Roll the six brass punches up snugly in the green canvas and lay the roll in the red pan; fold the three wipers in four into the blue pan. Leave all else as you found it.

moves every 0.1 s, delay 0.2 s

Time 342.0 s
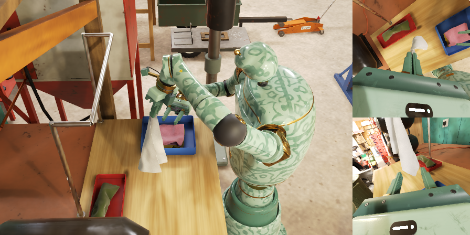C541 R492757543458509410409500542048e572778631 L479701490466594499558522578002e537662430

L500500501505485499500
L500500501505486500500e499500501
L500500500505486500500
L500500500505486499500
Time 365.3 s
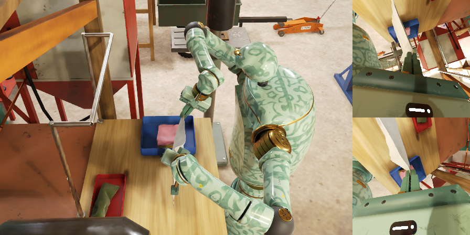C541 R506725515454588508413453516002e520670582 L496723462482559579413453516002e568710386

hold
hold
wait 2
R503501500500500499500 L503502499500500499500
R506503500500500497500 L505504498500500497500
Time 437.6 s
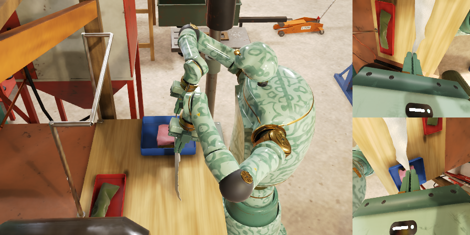C541 R501725522471596499404471501002e515679595 L500725468473596499596527498002e540690402

hold
hold
hold
hold
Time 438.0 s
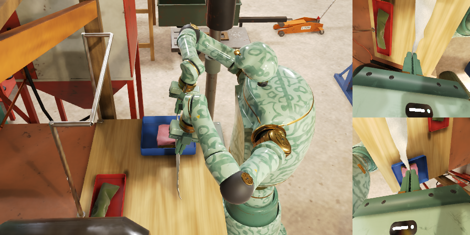C541 R501725522474597500403474500002e515679594 L501725468475597500597525500002e540690402

hold
hold
hold
hold
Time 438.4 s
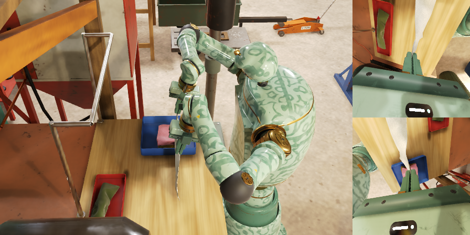C541 R501725522474597500403474500002e515679594 L501725468475597500597525500002e540690402

hold
hold
hold
hold
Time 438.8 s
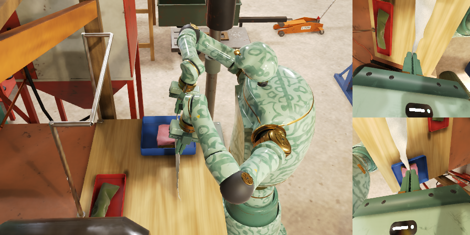C541 R501725522474597500403474500002e515679594 L501725468475597500597525500002e540690402

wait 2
R498502501 L498501500
R494504501 L494504500
R492505500 L492505500
R491505500 L491506500
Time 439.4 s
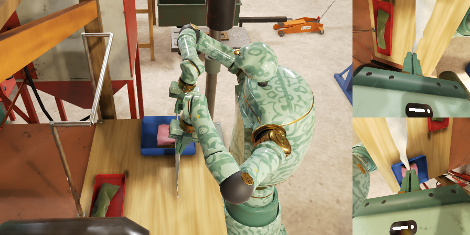C541 R500726522474597500403474500002e515680595 L500726468475597500597525500002e540691402

R490506500 L491506500
R490507500 L490506500500500501500
R488508500 L488507500
R486509500500500501500 L486508500500500502500
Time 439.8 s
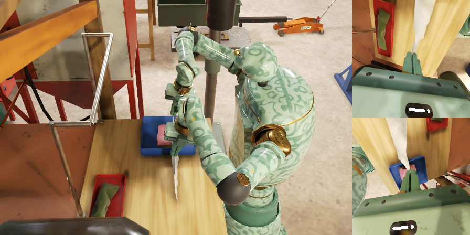C541 R495729522474597500403474500002e513683595 L495729468474597500597526500002e537693403

R485509500500500502500 L484510500
R484510500500500502500e494514499 L483511500500500502500
R483511500500500502500e493518499 L483511500500500502500
R483512500500500502500e494516499 L483511500500500502500
